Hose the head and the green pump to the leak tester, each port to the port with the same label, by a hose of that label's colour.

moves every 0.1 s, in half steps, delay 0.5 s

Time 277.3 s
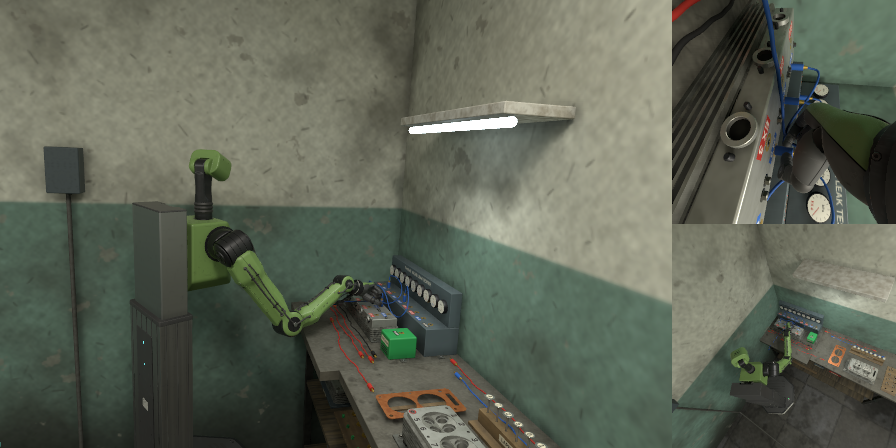C510 R554654686583554488518494598000t514536606i518558610m507545562r490543556e462652622

R501494504
Rt506528478i507471475
Rt506528479i507472476
Rt504521487i505479483m500500503r500499502
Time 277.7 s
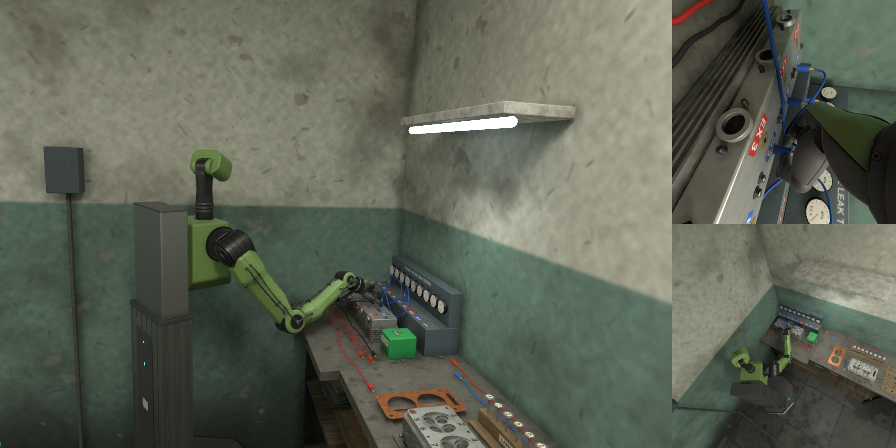C510 R554653687583555486517500599000t516536607i518558610m507545562r490543556e463651623

Rt502505496i501495494m500499506r500499505
Rt501493500i499508498m500499510r500497507
Rt501490501i499511499r500498508
Rt501490501i499512500m499500505r500499507
Rt500495500r500500506
Rt500500499i499504500m500500501
hold
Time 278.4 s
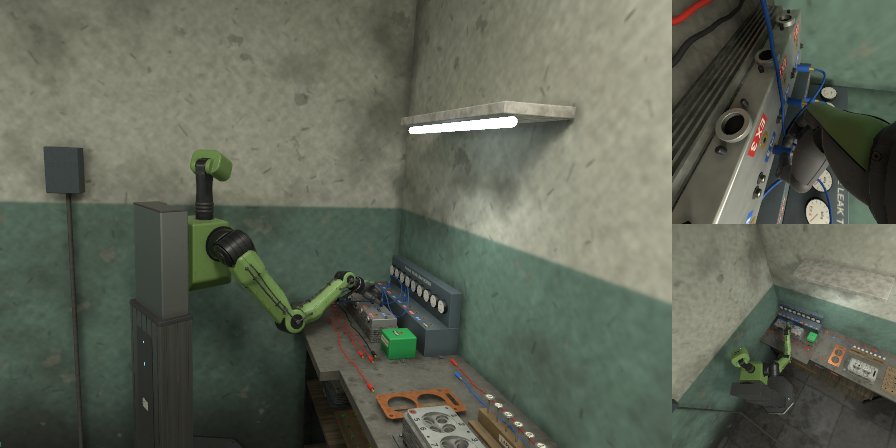C510 R555653687583555486517500599001t517535606i518558608m507544567r490542559e463651623

R494498502
R486494503500498500500i500500501r500501500
R476484505501498502500r500501499
R468474506501498502500i500499501r500500498
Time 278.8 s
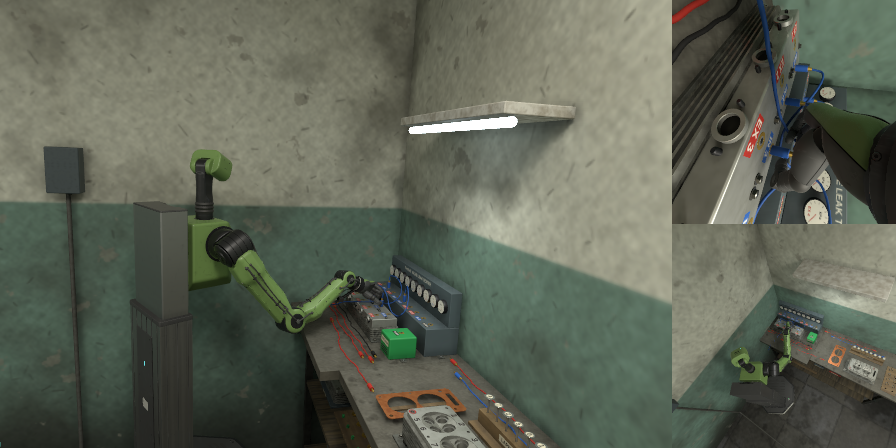C510 R554653687583555486517500599017t517525607i517569607m506544574r490540568e463651624

R460462503501498504500i500498500r500500498
R455460496502500506500i500498500
R437476477504504511500r500500499
R417500458507508519500i500499500
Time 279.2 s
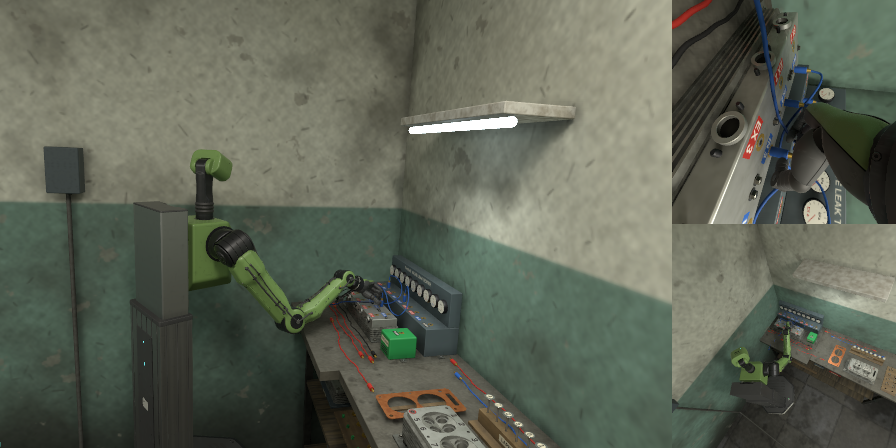C510 R553652687583555487516500599016t517526606i517570608m506544574r490540569e462651624

R404522452509508518500
R403538457512504515500
R418566468511502513500
R438582475510504513500
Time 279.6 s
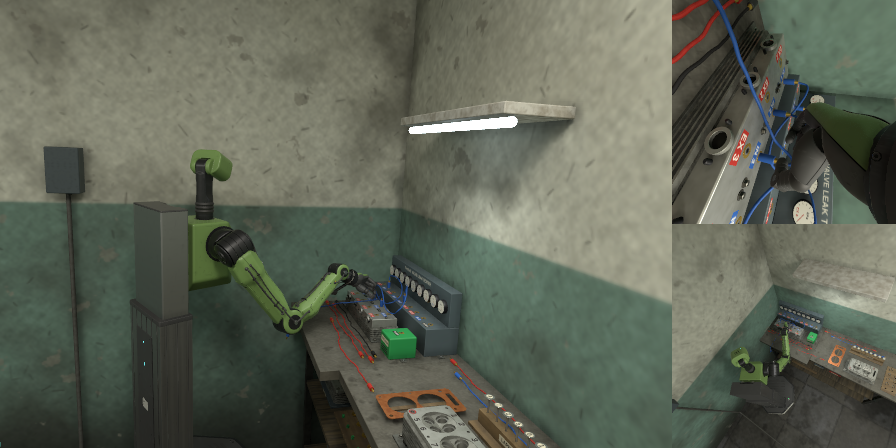C510 R544644687581557488516498599015t517526606i517568608m506544574r490541566e459653624

R463576482505504513500
R480554487503504512500
R491528493
hold
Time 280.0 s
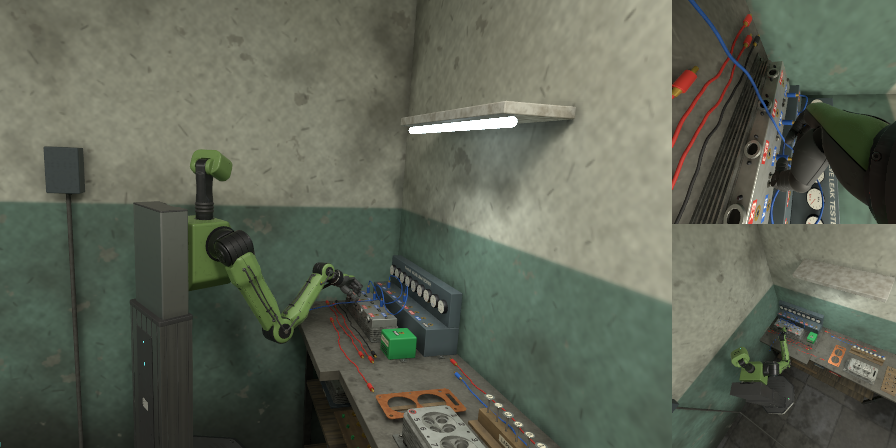C510 R525650679574567490520493598014t517526606i517568608m506544574r490540566e447661614

hold
R500500500500500500500
hold
R500500500
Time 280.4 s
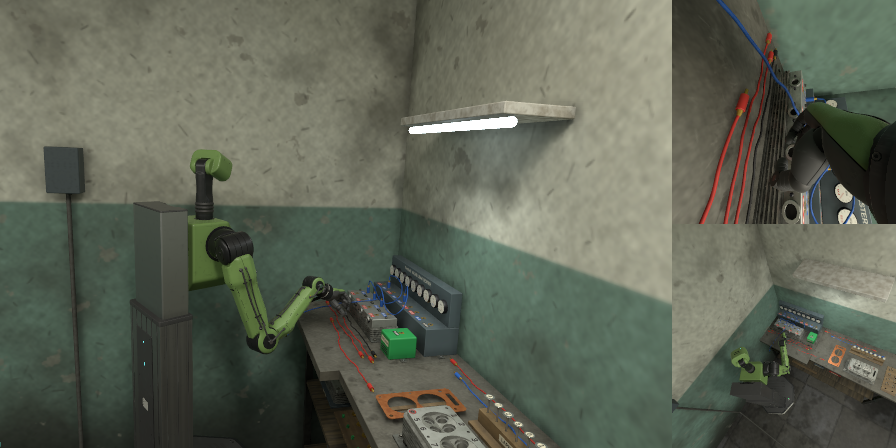C510 R518664675568573490523491597014t517526606i517568608m506544574r490540566e440664608

R501490502e501490502
R501474502e501476502
R500462500e500462500
R500464500e499462498
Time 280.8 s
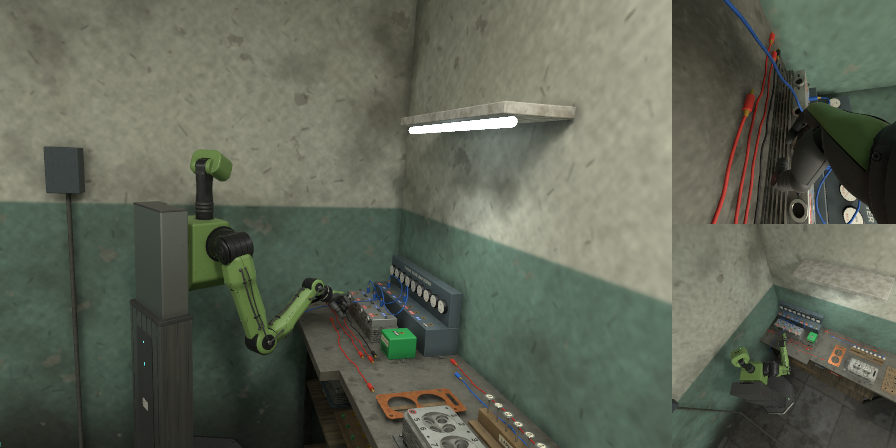C510 R517664675567573490523491597014t517526606i517568608m506544574r490540566e440664608

R500476500e499472498
hold
hold
R500500500
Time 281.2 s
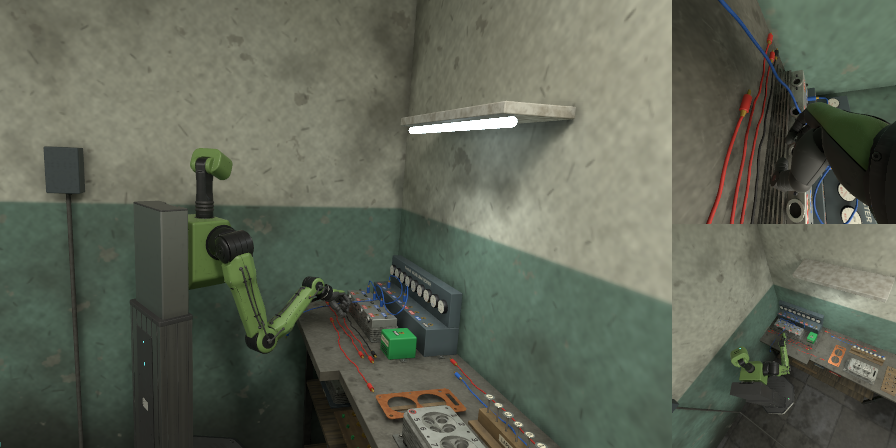C510 R517661675567573490523491597014t517526606i517568608m506544574r490540566e440660608

hold
hold
hold
B499500502
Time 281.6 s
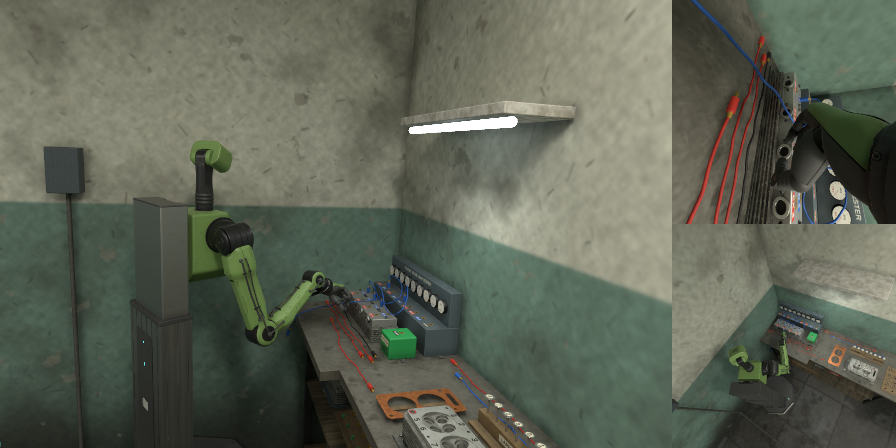C510 R517657675567573490523492597014t517526606i517568608m506544574r490540566e440656608

B495500510
B488500524
R498498501 B480499539
B474499552
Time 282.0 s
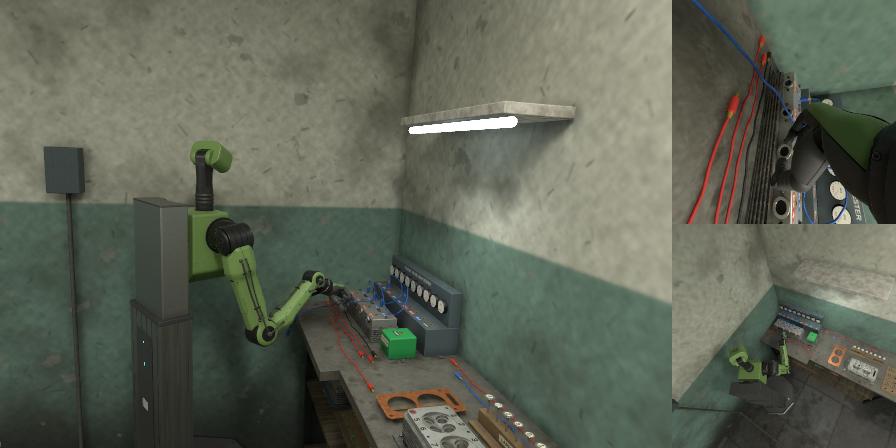C510 R517657675567573490523491597014t517526606i517568608m506544574r490540566e440657608

R496498500 B469498561
B465498568
R498500501 B463498574
B462498576
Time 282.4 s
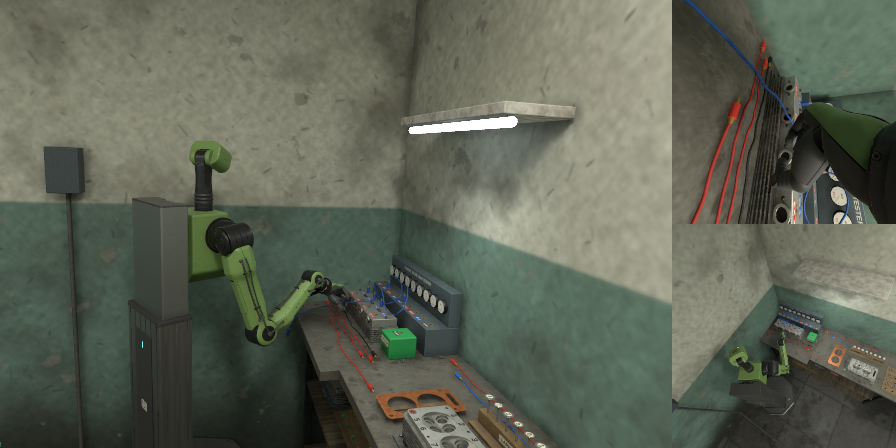C510 R513657680568573493519492598014t517526606i517568608m506544574r490540566e437657609

B463497577
B464498574
B468498566
B472498555
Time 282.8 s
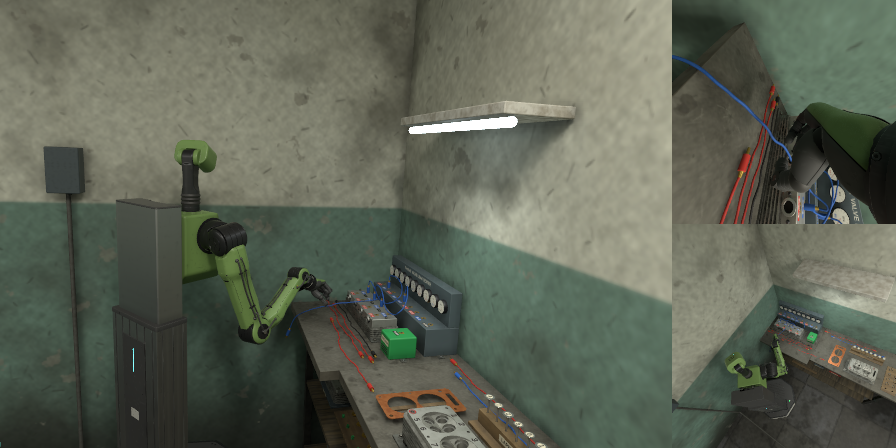C510 R491657694568573506500492600014t517526606i517568608m506544574r490540566e430657611

B479499544
R501502502 B485499529
R503502501 B493500515
R503502501
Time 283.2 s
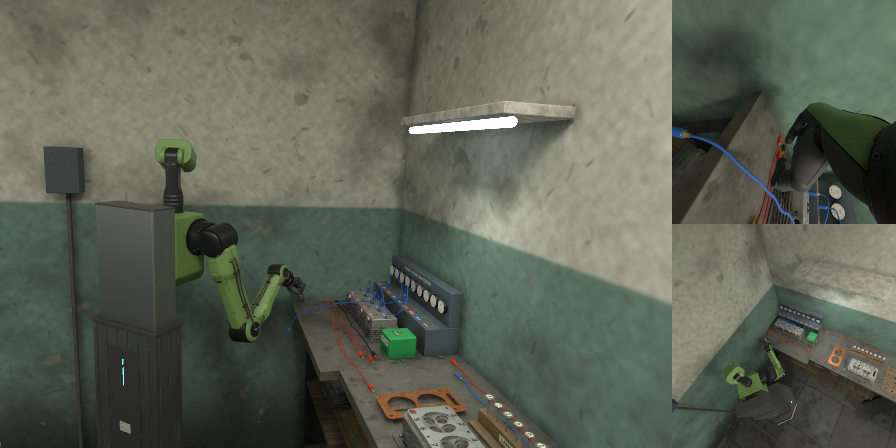C510 R463657706565573520479492597014t517526606i517568608m506544574r490540566e421657612

hold
R500500500
hold
hold
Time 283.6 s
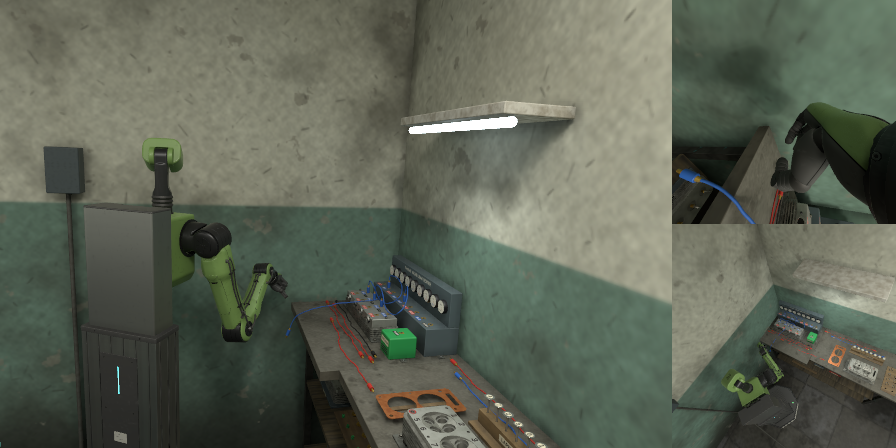C510 R448657709562573528468491594014t517526606i517568608m506544574r490540566e418657611

hold
hold
R492520490500502504500
R482542477499504509500
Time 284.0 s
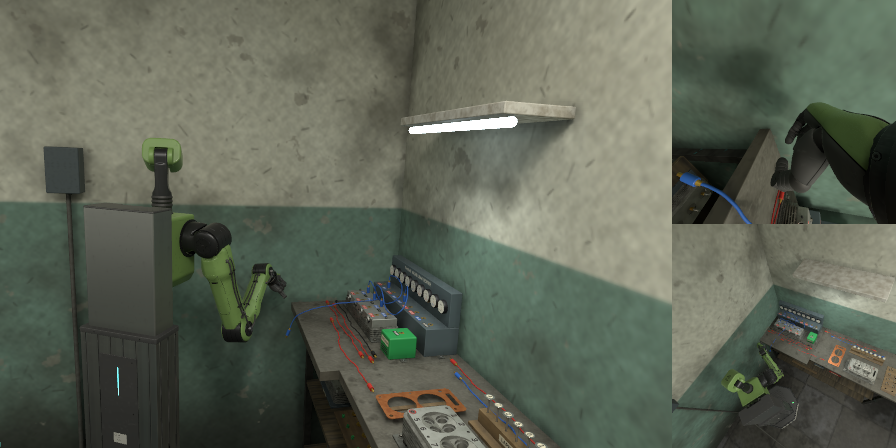C510 R448657709562573527468492594014t517526606i517568608m506544574r490540566e418657611

R466556451500504515500
R458554437500506517500
R476546451501506513500
R504536477
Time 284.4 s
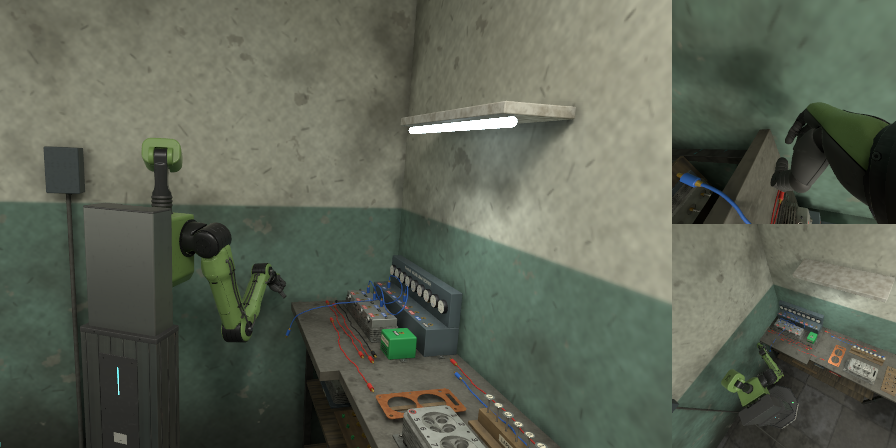C510 R448657709562573528468491594014t517526606i517568608m506544574r490540566e417657610

R513522495500502500500
R507512502
R501502502
hold
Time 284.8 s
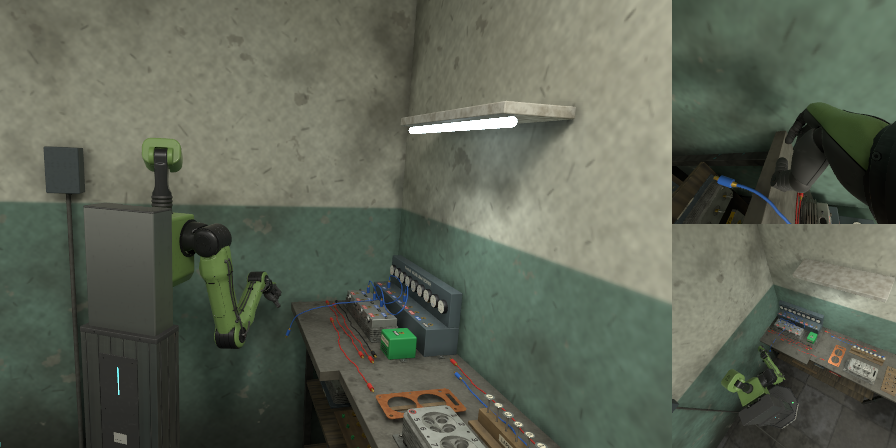C510 R441668699555580525472488595014t517526606i517568608m506544574r490540566e413659597

R500498500
hold
hold
hold
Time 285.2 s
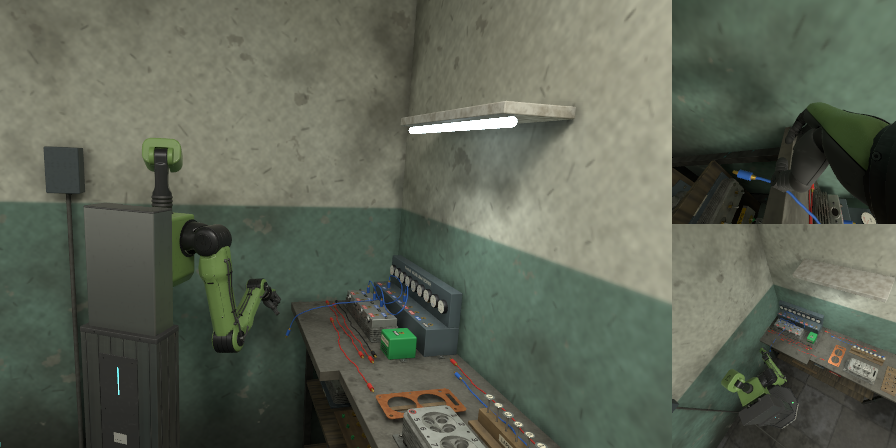C510 R442672698555580525474488596014t517526606i517568608m506544574r490540566e414659596

R504510499499498498500
R510524498500496494500
R516538496500494489500
R519546495499492487500
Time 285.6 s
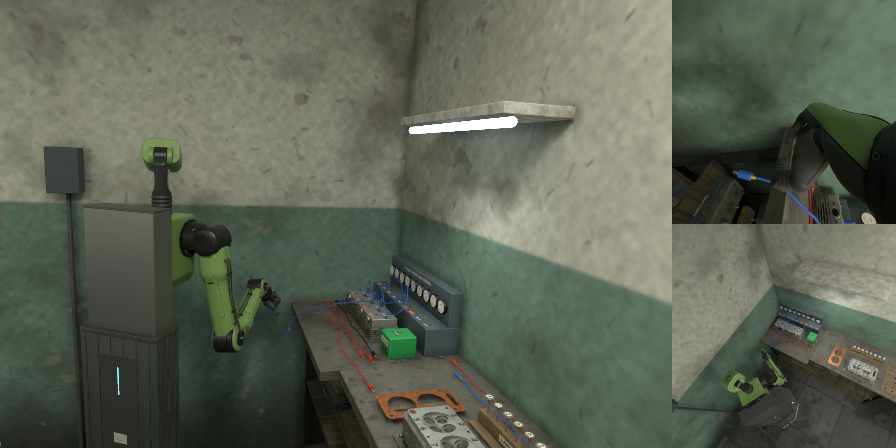C510 R442672698555580525474488596014t517526606i517568608m506544574r490540566e414659596

R522548491499492486500
R520546492499492486500
R516536492500494489500
R510524494502496493500
R505512496500498496500
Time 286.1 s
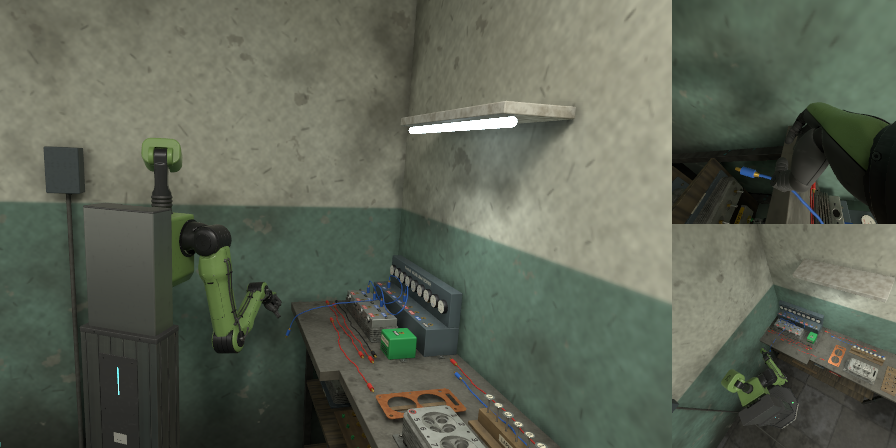C510 R445677698558577526470490595014t517526606i517568608m506544574r490540566e415659592

R502506499
R500502500
hold
hold
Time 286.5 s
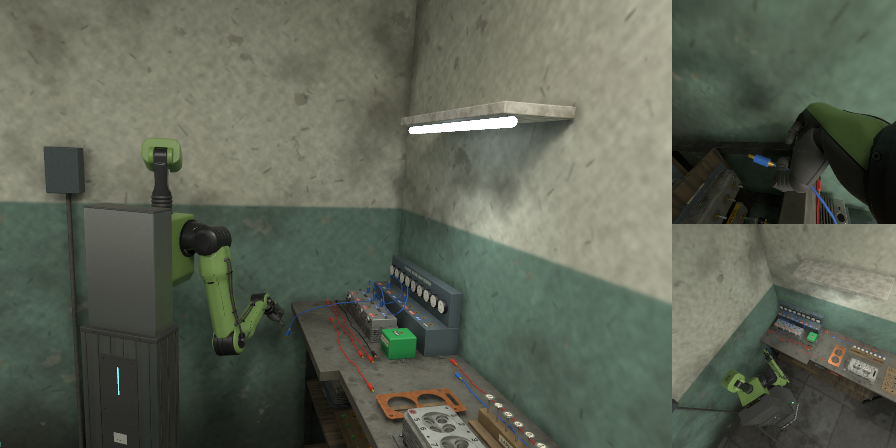C510 R449685696563572529465493593014t517526606i517568608m506544574r490540566e416658589

R503504503
R509510505
R513516510
R515518511
